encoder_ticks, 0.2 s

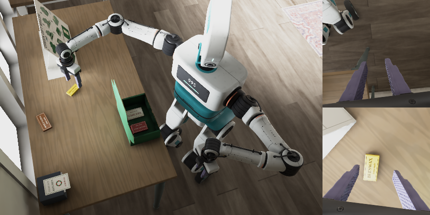R joints 98 67 -108 63 98 -83 -19, 479 -561 82, -1 1 -100, -24 97 2, 76. L joints 122 72 -115 132 100 -88 37, 329 290 152, 1 0 -100, 34 94 0, 40. Torso joints 341. Base. Camera 868 493 1514, -39 -36 -85, -74 67 6
3163,2813,824,2769,3164,1102,1831,76,3436,2872,739,3547,3191,1048,2469,40,341,0,0,2048

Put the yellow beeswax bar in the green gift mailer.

3135,2783,849,2716,3157,1112,1789,76,3435,2873,738,3549,3189,1050,2469,40,342,0,0,2048
